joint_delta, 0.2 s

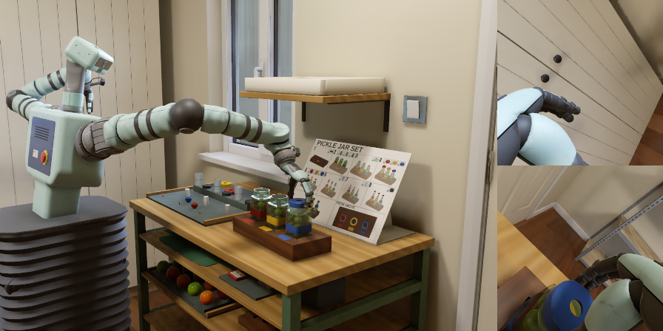R joints 99 97 -108 79 -135 93 -106, 455 -659 150, -1 -1 -100, -11 -99 1, 63, tips 13 1 105, 20 77 105, 5 77 105. L joints 124 127 -77 131 -160 154 -160, 304 467 346, 0 -1 -100, -41 -91 1, 81, tips 13 10 103, 18 -89 104, 3 -90 105. Torso joints 200. Base. Camera -529 -1642 525, 62 76 -19, 78 -63 -1

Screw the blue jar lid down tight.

R475583525578546299374499t500501500i500500500m500500500 L500499500500500500500500 B500500500
